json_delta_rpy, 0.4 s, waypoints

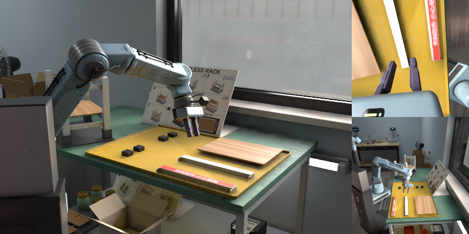R 31 -537 114, -41 -15 -90, -68 71 19, 31. Base. Camera -1157 -288 492, 95 -16 -26, -17 -99 0

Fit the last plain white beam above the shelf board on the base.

{"arm": {"position": {"x": -77.4, "y": -77.2, "z": -58.9}, "rotation": {"roll": -8.7, "pitch": -6.1, "yaw": 1.5}}}
